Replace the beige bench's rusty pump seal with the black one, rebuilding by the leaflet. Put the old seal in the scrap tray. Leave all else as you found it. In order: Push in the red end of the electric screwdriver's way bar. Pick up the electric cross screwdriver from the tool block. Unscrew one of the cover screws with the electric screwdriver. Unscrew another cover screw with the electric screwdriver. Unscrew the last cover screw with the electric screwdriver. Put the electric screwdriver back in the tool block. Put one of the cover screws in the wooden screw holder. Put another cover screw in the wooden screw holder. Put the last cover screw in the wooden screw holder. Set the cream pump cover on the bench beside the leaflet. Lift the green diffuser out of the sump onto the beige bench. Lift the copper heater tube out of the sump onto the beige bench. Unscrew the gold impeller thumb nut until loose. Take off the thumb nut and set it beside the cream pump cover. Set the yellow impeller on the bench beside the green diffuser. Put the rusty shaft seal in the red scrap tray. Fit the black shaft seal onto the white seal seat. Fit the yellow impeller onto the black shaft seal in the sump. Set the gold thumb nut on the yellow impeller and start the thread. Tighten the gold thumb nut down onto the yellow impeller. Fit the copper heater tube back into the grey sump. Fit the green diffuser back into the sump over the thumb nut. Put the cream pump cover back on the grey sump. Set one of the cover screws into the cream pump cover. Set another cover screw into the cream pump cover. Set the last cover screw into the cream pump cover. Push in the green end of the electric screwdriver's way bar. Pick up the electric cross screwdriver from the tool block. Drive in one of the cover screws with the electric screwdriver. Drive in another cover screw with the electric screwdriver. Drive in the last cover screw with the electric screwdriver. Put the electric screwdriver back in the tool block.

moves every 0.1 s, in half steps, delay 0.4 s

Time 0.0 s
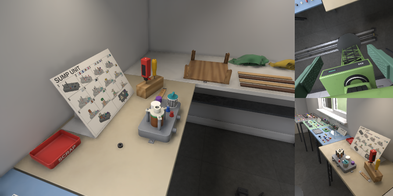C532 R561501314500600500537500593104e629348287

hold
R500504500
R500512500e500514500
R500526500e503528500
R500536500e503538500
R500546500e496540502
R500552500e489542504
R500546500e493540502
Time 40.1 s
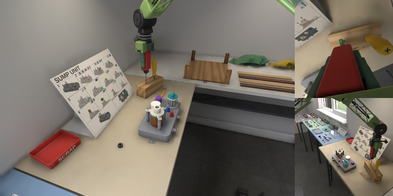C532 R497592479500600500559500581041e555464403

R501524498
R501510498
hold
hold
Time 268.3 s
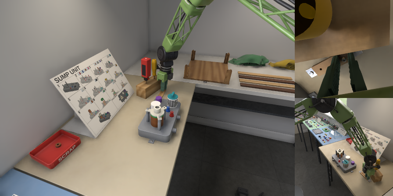C532 R523636486494600504556500583019e563482421

hold
hold
R500480500
R500458500
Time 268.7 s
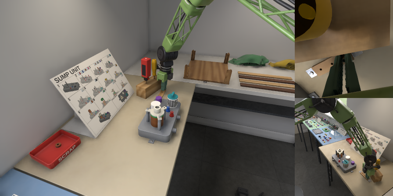C532 R523636486494600504556500583008e563482421

R501436493
R498428483
R497426465498496499500
R498434448498494499500
R494448429500494500500
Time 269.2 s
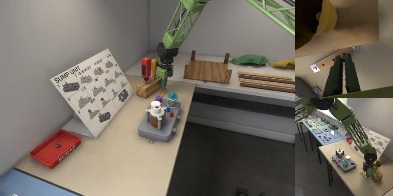C532 R523630486494600504556500583007e564479420

R495460415500492500500
R493472408498492499500
R492480405497492500500
R494482404497490500500
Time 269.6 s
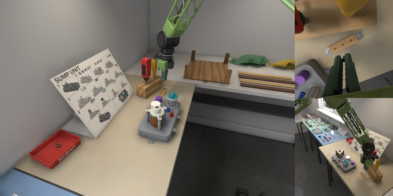C532 R522614477494600504554500584007e566465411

R494480404500490500500
R494480404500492500500
R494480404498492499500
R494480404498490499500
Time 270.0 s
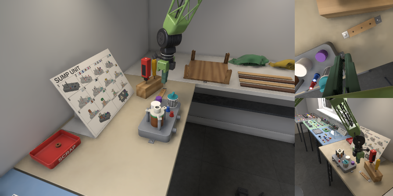C532 R521608456494600503548500588007e564453400

R492482405498490499500
R492482405500492500500
R494484407499492502500
R493492411497492500500
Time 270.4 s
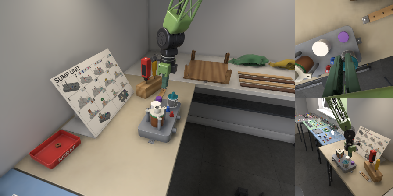C532 R519604434494600503542500591007e562443387

R495508425498492499500
R497526455
R498534483
R500526500
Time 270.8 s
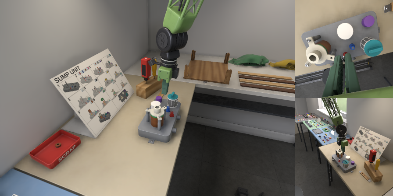C532 R518600413493600503536500593007e559435375

hold
hold
hold
hold
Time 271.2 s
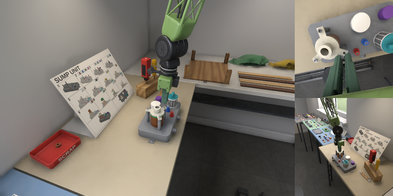C532 R517606405494600502533500594007e555436371

hold
hold
R498510499496500502500
R500520497495500504500
R500520500495500504500
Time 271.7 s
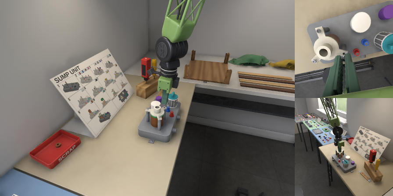C532 R517606405493600502533500594007e554437372

R500512500
R500510500
R498510499
R499510502
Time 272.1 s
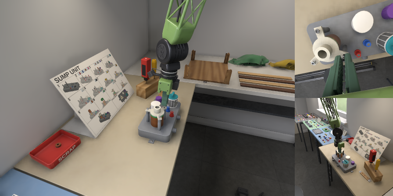C532 R517609405492600500533503594007e554438374

R499510502
hold
hold
R500500500
